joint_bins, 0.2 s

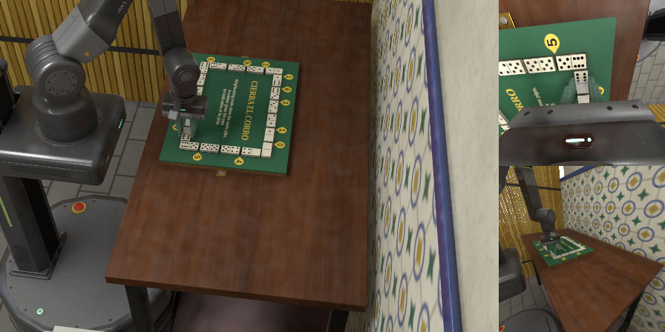R joints -32 50 124 1 7 120, 338 96 30, 0 0 -100, -100 -1 0, 23. Torso joints 480. Base. Camera 658 -1175 1373, -8 66 -75, 99 13 1

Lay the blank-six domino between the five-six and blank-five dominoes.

127 129 128 128 128 129 146 128 128 128 128
